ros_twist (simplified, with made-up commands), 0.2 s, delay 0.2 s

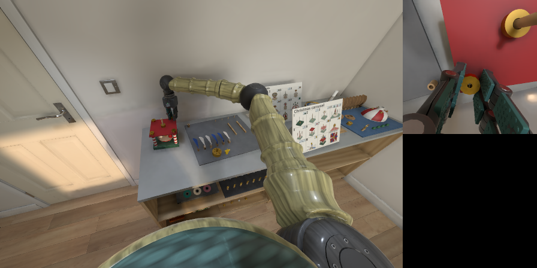R 912 -114 952, -1 1 -100, 59 81 0, 23. Base. Head -21 42. Camera 128 -30 1488, 69 -26 -67, -35 -94 0

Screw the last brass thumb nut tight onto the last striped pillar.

twist: {linear: {x: 0.000, y: 0.000, z: 0.000}, angular: {x: 0.01, y: 0.03, z: -1.94}}
gripper: {position: 0.000}
cmd_vel: {linear: {x: 0.000, y: 0.000}, angular: {z: 0.00}}
head: {pan: 0.00, tilt: 0.00}
